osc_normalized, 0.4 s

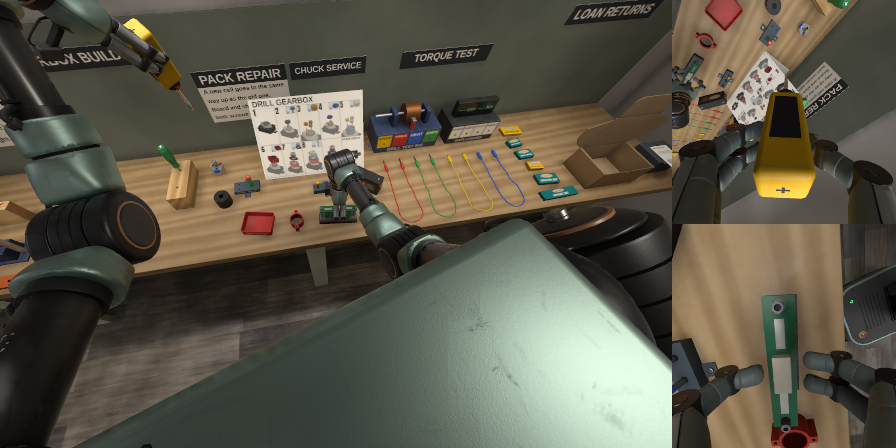R 544 -256 67, 0 0 -100, -92 40 0, 34, tips 0 -27 130, 12 25 130, -12 25 130. L 702 54 585, 47 -41 -78, 86 39 32, 36, tips 0 27 145, 12 -26 146, -12 -26 146. Base. Camera 115 -30 819, 44 -22 -87, -45 -89 0

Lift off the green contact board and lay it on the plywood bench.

[0.000, 0.000, 0.000, 0.000, 0.000, 0.000, 0.67, 0.000, 0.014, 0.001, 0.000, -0.026, 0.000, 0.000, -0.027, 0.000, 0.002, 0.000, -0.001, 0.000, 0.000, 0.000, 0.67, 0.000, 0.000, 0.000, 0.000, 0.000, 0.000, 0.000, 0.000, 0.000, 0.000, 0.000, 0.000]
